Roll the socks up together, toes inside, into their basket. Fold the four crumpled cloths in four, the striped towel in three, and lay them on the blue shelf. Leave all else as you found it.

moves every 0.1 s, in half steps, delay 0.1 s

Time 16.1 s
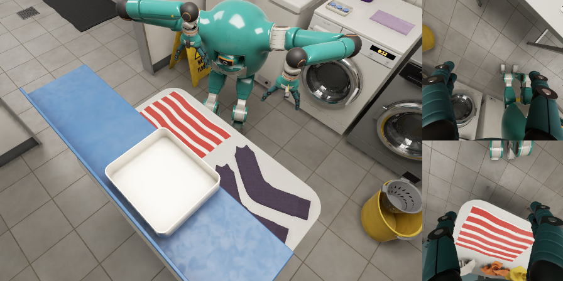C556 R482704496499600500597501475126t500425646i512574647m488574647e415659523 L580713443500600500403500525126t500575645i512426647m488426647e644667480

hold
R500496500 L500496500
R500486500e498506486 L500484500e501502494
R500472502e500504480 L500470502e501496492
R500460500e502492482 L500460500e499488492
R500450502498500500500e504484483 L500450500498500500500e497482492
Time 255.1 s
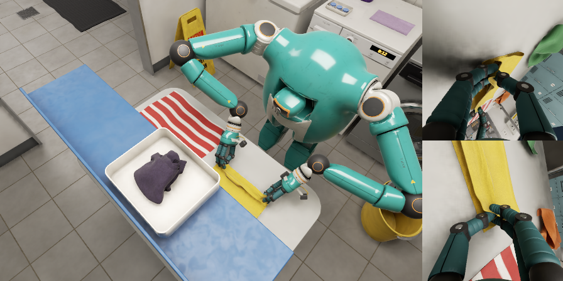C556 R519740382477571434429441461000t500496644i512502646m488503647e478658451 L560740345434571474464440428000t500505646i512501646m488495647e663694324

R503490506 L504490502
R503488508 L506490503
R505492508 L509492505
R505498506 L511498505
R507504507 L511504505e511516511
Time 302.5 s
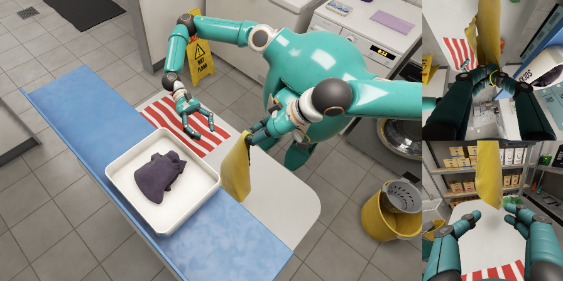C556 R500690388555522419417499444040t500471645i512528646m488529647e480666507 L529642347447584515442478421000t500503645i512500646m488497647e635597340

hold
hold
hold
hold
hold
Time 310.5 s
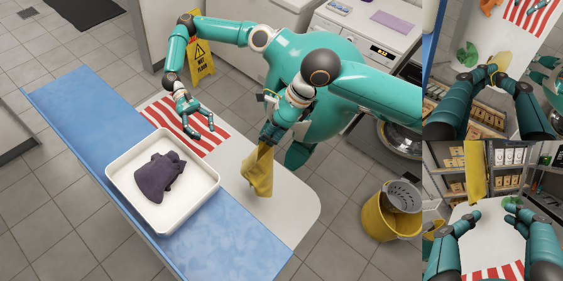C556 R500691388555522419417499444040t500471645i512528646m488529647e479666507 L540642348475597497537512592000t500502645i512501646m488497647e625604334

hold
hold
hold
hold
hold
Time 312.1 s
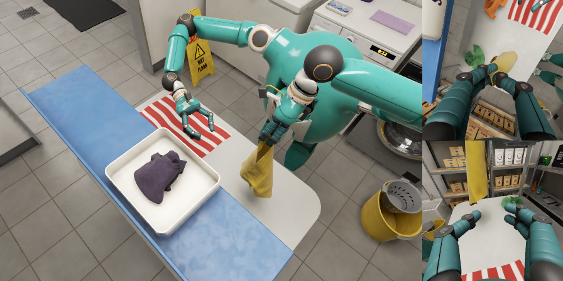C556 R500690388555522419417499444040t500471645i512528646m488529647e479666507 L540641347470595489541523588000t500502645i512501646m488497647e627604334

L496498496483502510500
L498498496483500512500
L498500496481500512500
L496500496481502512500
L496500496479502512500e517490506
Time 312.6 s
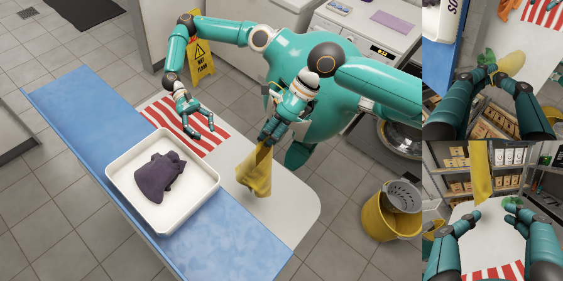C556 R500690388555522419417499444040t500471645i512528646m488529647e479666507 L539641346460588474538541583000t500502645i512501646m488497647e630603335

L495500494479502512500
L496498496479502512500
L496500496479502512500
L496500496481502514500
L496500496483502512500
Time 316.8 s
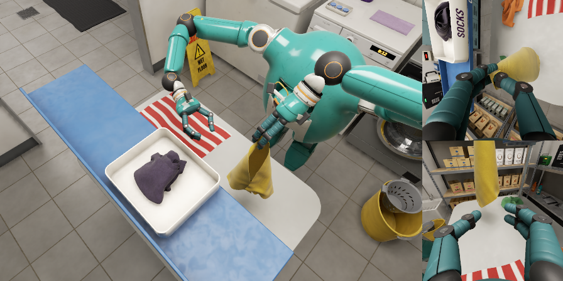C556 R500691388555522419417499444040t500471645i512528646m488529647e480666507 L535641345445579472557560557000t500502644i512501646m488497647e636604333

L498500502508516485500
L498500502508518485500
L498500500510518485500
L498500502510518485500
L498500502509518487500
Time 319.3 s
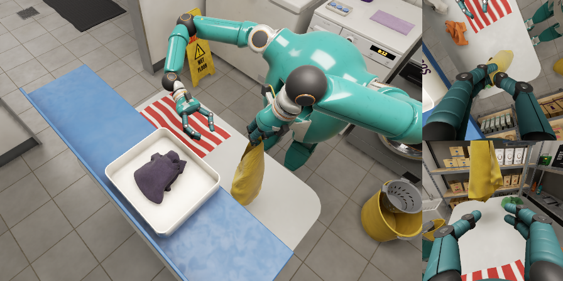C556 R500690388555522419417499444040t500471645i512528646m488529647e479666508 L535641347482597517595514527000t500502644i512501647m488497647e615609334

hold
hold
hold
hold
hold
R506500495500502498500t500501500i500499500m500498500
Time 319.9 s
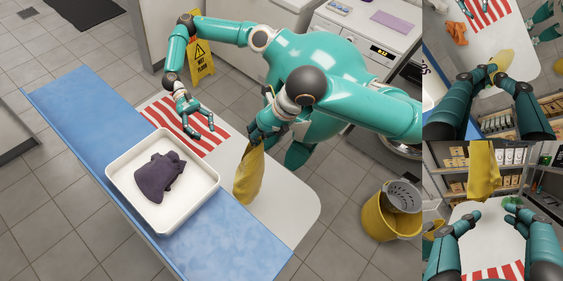C556 R500690388555522419417499444040t500471645i512528646m488529647e479666507 L535641347482597517595514527000t500502644i512501647m488497647e615609334

R511498491498504498500t500505500i500496500m500495500
R513498489498506500500m500495500e502514500
R513496489498506500500t500505500i500496500m500495500e502514500
R515496486498506498500t500504500i500496500m500495500e500510498
R515498486500506498500t500503500i500496500e500512496
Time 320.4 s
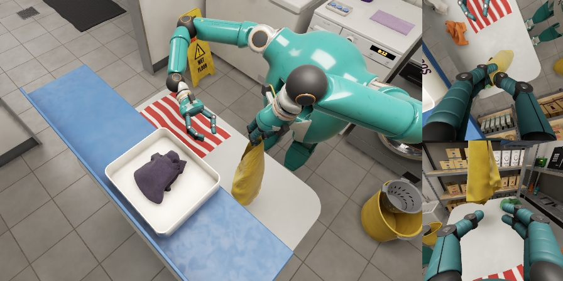C556 R503690385551521417415499447030t500476645i512524646m488523647e480669507 L535641347482597517595514527000t500502644i512501647m488497647e616609334

R514498484500508500500i500499500m500498499
R516496484498508500500t500509497i500494498m500493497
R518498484498508498500t500502500i500499500m500498500
R518498482498508498500t500506498i500495499m500494499e497510490
R520498480498508498500t500496501i500501501m500503501e496508486
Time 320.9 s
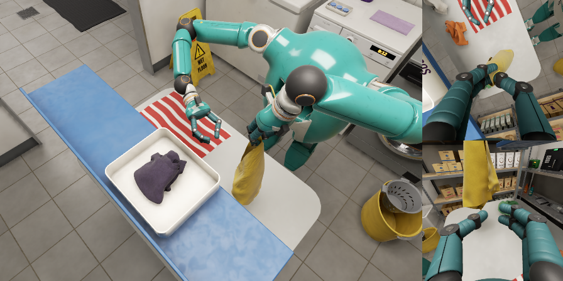C556 R507689381546519413412499453019t500483644i512520646m488517646e479670506 L535642347482597517595514527000t500502644i512501647m488497647e615609334

R520496480498508498500t500496501m500503501e494502485
R522494479498508500500e494498483 L500498500
R522500478498510498500t500498501e494496481
R523496475498510498500e491482475
R523500475498510500500
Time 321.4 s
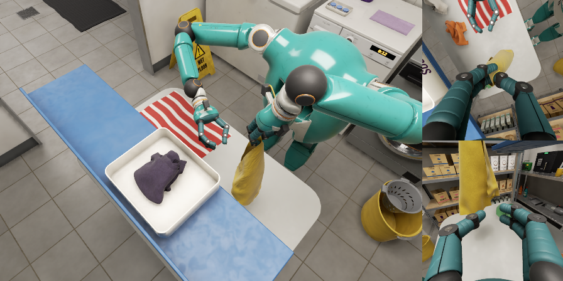C556 R512688374538517409408499461024t500479645i512520646m488520647e478671501 L534641347481597516595514527000t500502644i512501647m488497647e615609334

R523500475498510498500
R521498476498508498500
R519500474500506500500
R517502472
R517500470
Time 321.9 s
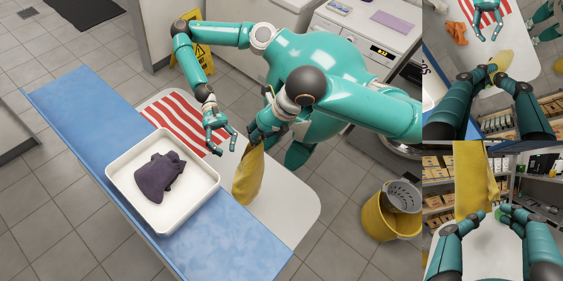C556 R518688367532515406405499468024t500479645i512520646m488520647e475663491 L534641347482597517595514527000t500502644i512501647m488497647e615609334

R515500470
R513500470
R511500471
R513500472
R515500474
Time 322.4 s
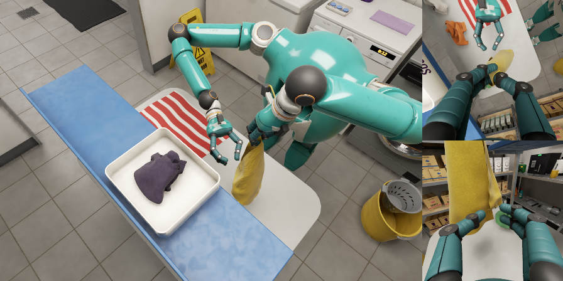C556 R521688359532515406405500468024t500479645i512520646m488520647e474660480 L534642347482597517595514527000t500502644i512501647m488497647e615609334

R517500476
R518500478
R516500480
R512500481
R508500483
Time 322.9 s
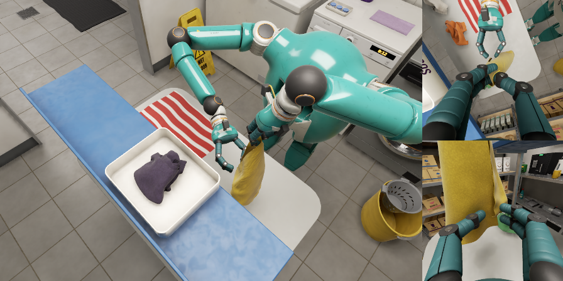C556 R526688353532515406405500468024t500479645i512520646m488520647e474658471 L534642347482597517595514527000t500502644i512501647m488497647e615609334

R506500485
R502500486
R496500484
R492500483
R492500483
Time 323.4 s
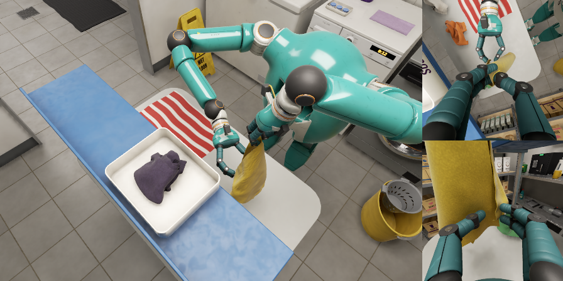C556 R526688349532515406405500468024t500479645i512520646m488520647e474658467 L534642347482597517595514527000t500502644i512501647m488497647e615609334

hold
hold
R500500500
hold
hold
R500500496
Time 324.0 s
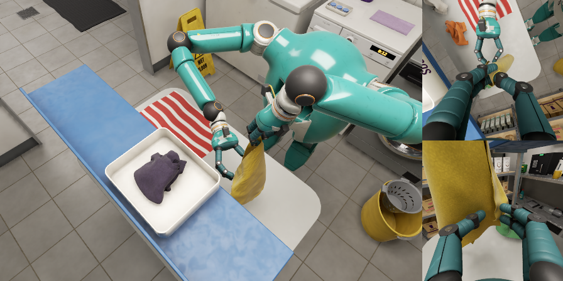C556 R525688347532515406405500468024t500479645i512520646m488520647e475658465 L534641347482597517595514527000t500502644i512501647m488497647e615609334

R499500494
R499500492
R499500492
hold
hold
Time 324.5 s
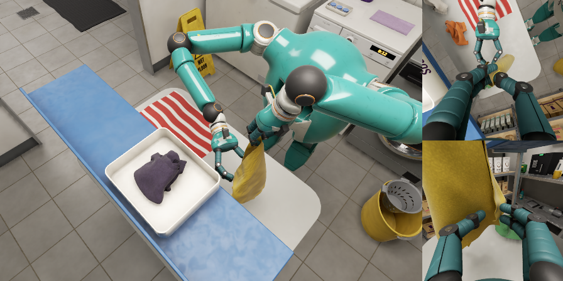C556 R525688345532515406405500468024t500479645i512520646m488520647e475658464 L534642347482597517595514527000t500502644i512501647m488497647e615609334

hold
Rt500505500i500496500m500495500
hold
Rt500505500i500496500m500495500
Rt500505500i500496500m500495500
Rt500505500i500496500m500495500
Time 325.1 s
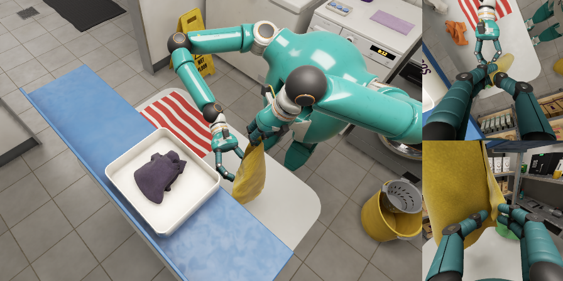C556 R525688345532515406405500468015t500484645i512516646m488515647e475658464 L534642347482597517595514527000t500502644i512501647m488497647e615609334

Rt500505500i500496500m500495500
Rt500505500i500496500m500495500
Rt500505500i500496500m500495500
Rt500505500i500496500m500494500
Rt500505500i500496500m500494500
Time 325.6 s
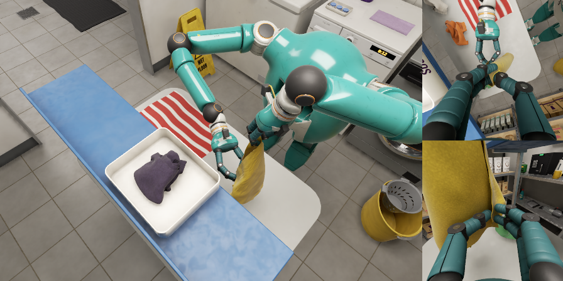C556 R525688345532515406405500468001t500491645i512511646m488508647e475658464 L534642347482597517595514527000t500502644i512501647m488497647e615609334

Rt500505500i500496500m500494500
Rt500505500i500495500m500494499
Ri500495500
Rt500502499i500495500
Ri500494500
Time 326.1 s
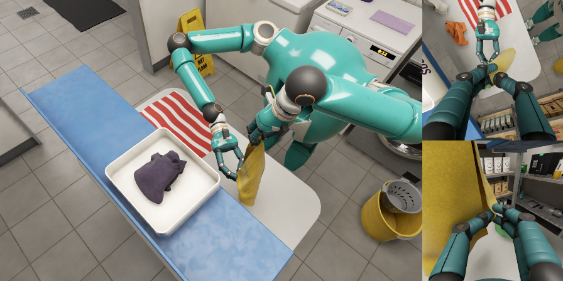C556 R525688345532515406405500468000t500494647i512507647m488505648e475658464 L534642347482597517595514527000t500502644i512501647m488497647e615609334

Rt500505498i500497499m500496498
Rt500518491i500489494m500487493
Rt500529483i500480488m500478488
Rt500534476i500475484m500473483
Rt500532477i500476485m500473484
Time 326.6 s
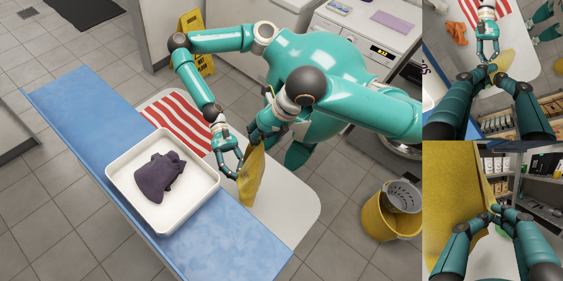C556 R525688345532515406405500468000t500496646i512504647m488504647e475658464 L534642347482597517595514527000t500502644i512501647m488497647e615609334

hold
hold
hold
hold
hold
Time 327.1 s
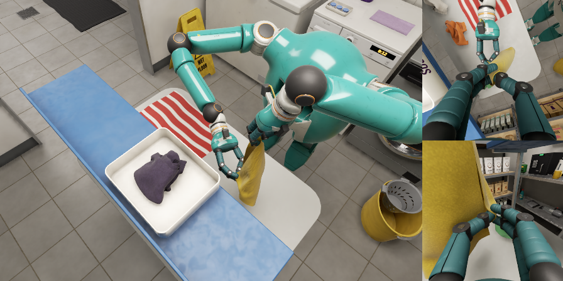C556 R525688345532515406405500468000t500497645i512504646m488503647e475658464 L534642347482597517595514527000t500502644i512501647m488497647e615609334

hold
hold
hold
hold
hold
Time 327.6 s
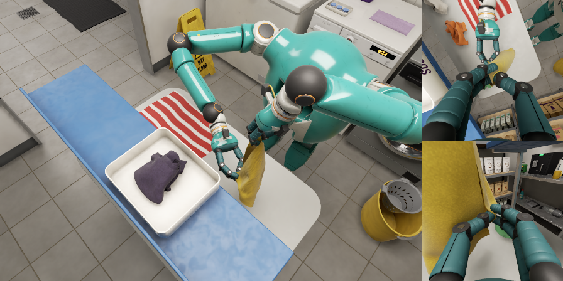C556 R525688345532515406405500468000t500497645i512504646m488503647e475658464 L534642347482597517595514527000t500502644i512501647m488497647e615609334

hold
hold
hold
hold
hold
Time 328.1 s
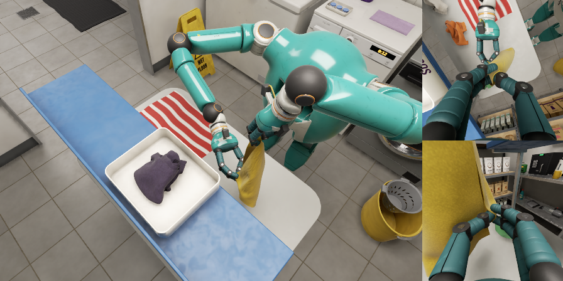C556 R525688345532515406405500468000t500497645i512504646m488503647e475658464 L534642347482597517595514527000t500502644i512501647m488497647e615609334

hold
hold
hold
hold
hold
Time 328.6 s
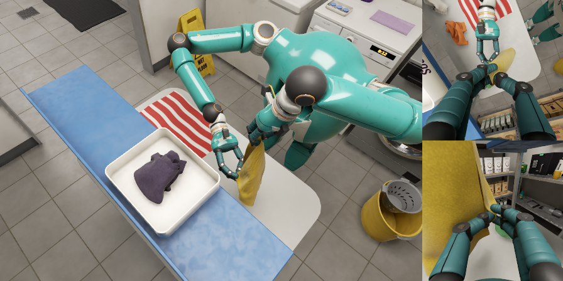C556 R525688345532515406405500468000t500497645i512504646m488503647e475658464 L534642347482597517595514527000t500502644i512501647m488497647e615609334

hold
R498500502 L500502500502494500500
R498500504502498502500e500486502 L500502500502486498500
R498500504e500480500 L500502500502482498500
R498498504502498502500e500482500 L500502500504482498500
R496502504e500488502 L502504498504480496500
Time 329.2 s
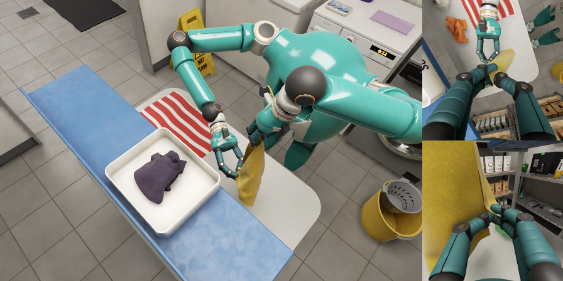C556 R525688346532516407406499467000t500497645i512504646m488503647e475656464 L534642347481597516593512535000t500502644i512500647m488497647e616609334

R496498504502500502500e500488504 L502502500502480496500
R496498504502500502500e500490504 L502502502502480498500
R499502506504498502500 L502504500504480498500
R498500504 L502502498504480498500
R498498504502498502500 L500504498504480498500
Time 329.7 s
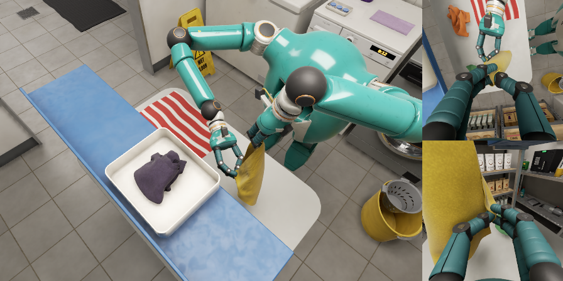C556 R524688347533519408406499466000t500497645i512504646m488503647e475653465 L535643347481597515585508551000t500502644i512500647m488497647e617608334

R499500506504498502500 L500504500504478496500
R497498506 L502504502504476496500
R497498506502500502500 L502504500502476496500
R497500506504498502500e502478502 L502504498502476496500
R499500506504498502500e502478502 L502504500504476498500
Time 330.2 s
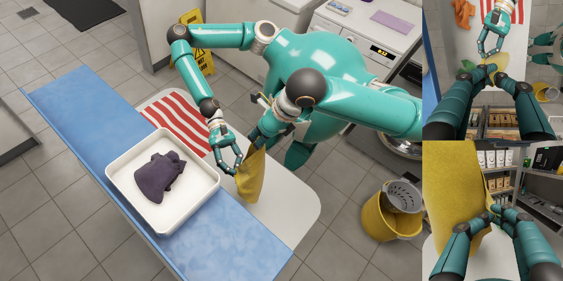C556 R523688349534522409406498465000t500497645i512504646m488503647e475651466 L535644347481597514573504568000t500502644i512500647m488497647e617608334

R497498506504498502500e502484504 L504506500504476498500
R497498508504498504500e501488506 L504506500504474496500
R497498506e501488506 L502504500506472495500
R497502508504498502500 L502506500506472495500
R497496508504498502500 L504504500504472496500
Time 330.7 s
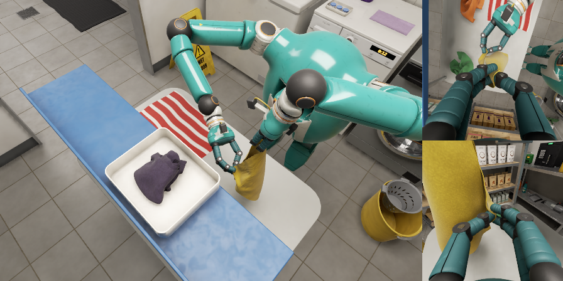C556 R523688351535526410407498463000t500497645i512504646m488503647e475646467 L536646347482597514555499583000t500502644i512500647m488497647e619607334

R497500508504498502500 L504508500504470496500
R499498508504498504500 L504506500504468496500
R497498508504498504500 L504506500506468495500
R497498508504498502500 L504508500506468495500
R497498510504498502500 L504508500506468495500e509492505
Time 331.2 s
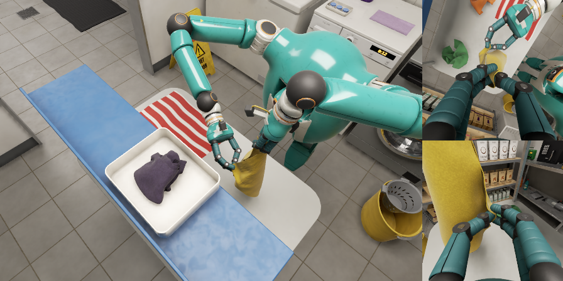C556 R522688353536530412408497461000t500497645i512504646m488503647e476642469 L537647347482598512529493595000t500501644i512500647m488498647e620605335

R497498510504498504500 L504508500504468496500
R497498510506498503500 L506506499504466496500
R497498508506498503500 L506506499505464493500
R497498510 L506508497505464493500
R495498511504498504500 L504510500506466495500
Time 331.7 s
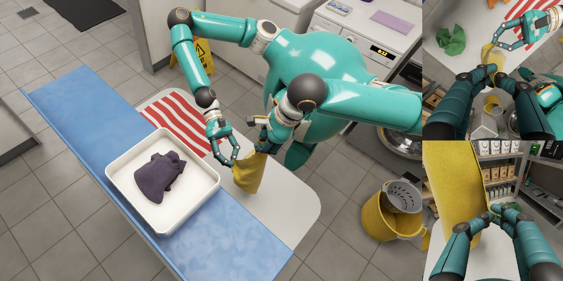C556 R521687356537535414409497459000t500497645i512504646m488503647e476638471 L538649346483598511498488599000t500501644i512500647m488498647e622604336

R495496511509496505500 L504510500508464495500
R497496510509496505500 L506510499508464495500e506494503
R497496510509496507500 L508510497508464495500e510494503
R495496513509496507500 L508510499510464495500e510494503
R495496511511496507500 L508512499510462495500
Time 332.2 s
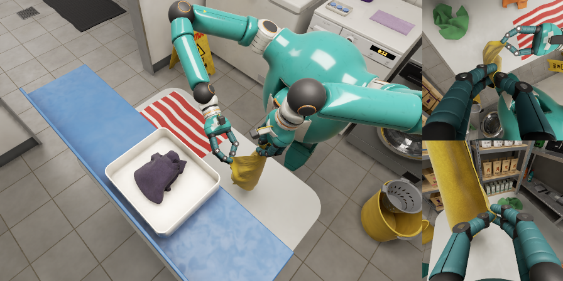C556 R520687359538542418410495457000t500497645i512504646m488503647e478632472 L540652346484598512465483592000t500501644i512500647m488498646e623603336

R495494511509498507500 L508510497508464497500
R499496506 L506506497506478497500
L502502500
R500500500502500500500
hold
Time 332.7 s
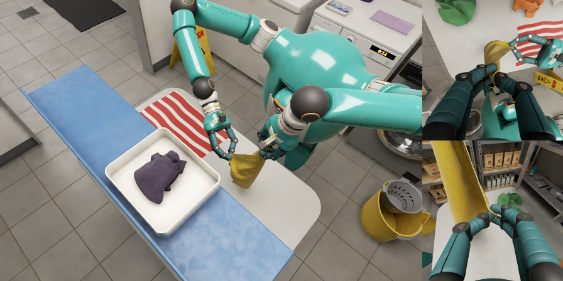C556 R520686361537548421411494455000t500497645i512504646m488503647e480627473 L542654346484598514444479580000t500501644i512500647m488498646e625602336

R500500500
hold
hold
R498498504504498502500e500498504 L504504500502484500500
R497494510507496505500e503492508 L508510499506470497500
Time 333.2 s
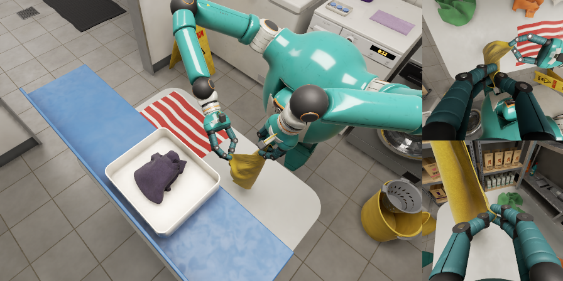C556 R520686361537549421411494455000t500497645i512504646m488503647e480626473 L541654346484598514444479580000t500501644i512500647m488498646e625602336

R497492512509496507500t500530479 L512512499510464495500
R497494512511496507500 L512514497510462495500
R497492510509496507500 L512510497508464497500
R497492510509496507500 L512512499508464495500
R497492512509496507500 L510512501510464495500
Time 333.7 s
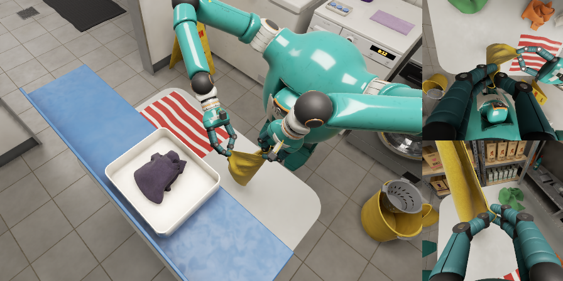C556 R519684364537557427413493451000t500497645i512504646m488503647e482622474 L544657345483597516421477557000t500501644i512500647m488498646e629602336

R497492512509496507500 L510512499508466495500
R497492512509496507500 L512512497508466495500e517494504
R499492510509496505500 L512512497508466495500e517494504
R499492512509496505500 L510512499508466497500e514496502
R499492512509496507500 L510510499508468497500e514496502
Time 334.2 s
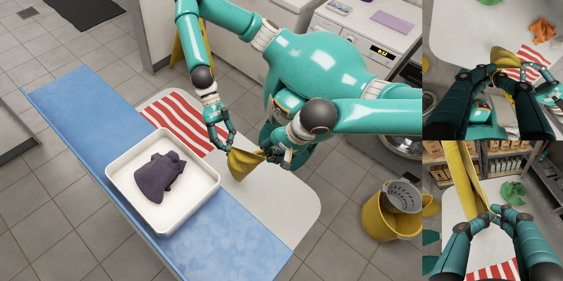C556 R518683368536565433415492447000t500497645i512504646m488503647e484618475 L547660345482597518406478527000t500501644i512499647m488498646e632601336

R497494512509498507500 L512512499508470495500
R499494510509498507500 L512512499508470497500
R501492510509496507500 L510512499508470499500e517506492
R501492510509496509500 L510512499508472499500e519514486
R501492512509496509500 L510510497508472499500
